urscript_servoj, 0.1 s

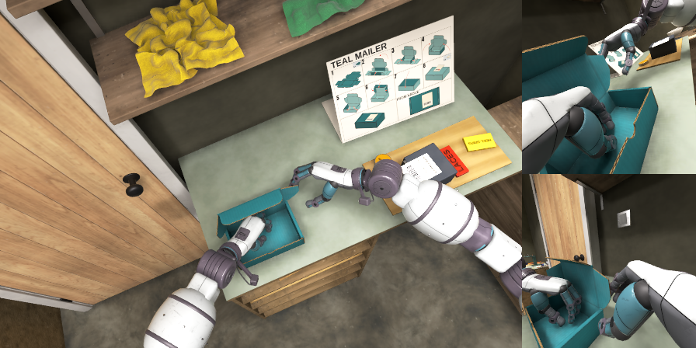R joints 61 29 -41 96 74 -43 14, 762 50 112, -5 70 -71, 85 40 33, 46, tips 21 25 153, 30 91 155, 6 91 155. L joints 78 62 -75 106 71 -27 7, 713 205 26, 15 -25 -96, -76 59 -27, 12, tips 22 -43 152, 30 -75 154, 6 -75 154. Torso joints 485. Base. Camera 335 148 1200, 44 0 -90, -29 -95 -15
servoj([1.0610, 0.5100, -0.7190, 1.6760, 1.2847, -0.7449, 0.2465]) # right
rq_move(157) # right
set_thumb([0.021, 0.025, 0.153]) # right
set_index([0.030, 0.091, 0.155]) # right
set_middle([0.006, 0.091, 0.155]) # right
servoj([1.3598, 1.0837, -1.3047, 1.8548, 1.2339, -0.4709, 0.1274]) # left
rq_move(229) # left
set_thumb([0.022, -0.043, 0.152]) # left
set_index([0.030, -0.075, 0.154]) # left
set_middle([0.006, -0.075, 0.154]) # left
set_torso([0.485])
set_base([0.000, 0.000, 0.0000])

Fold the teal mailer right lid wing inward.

servoj([1.0367, 0.5350, -0.7244, 1.7384, 1.2517, -0.7377, 0.2959]) # right
servoj([1.3389, 1.0754, -1.3126, 1.8364, 1.2157, -0.4413, 0.1234]) # left
rq_move(184) # left
set_thumb([0.017, -0.022, 0.156]) # left
set_middle([0.006, -0.076, 0.154]) # left
set_torso([0.484])
set_base([0.000, 0.000, 0.0003])
